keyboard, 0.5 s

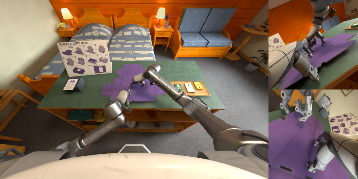R 27 614 507, 1 99 15, -100 0 7, 42, tips 12 11 131, 16 92 131, 7 47 80, -10 44 71. L -40 596 369, 25 92 31, -12 34 -93, 25, tips 15 -22 122, 17 -79 123, 7 -47 80, -11 -43 71. Base. Head 0 52. Camera 629, 0 79 61, 100 0 0

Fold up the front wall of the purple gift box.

R> z6 L> d1 r11 w4 i5 x16 thumb 0 -1 0
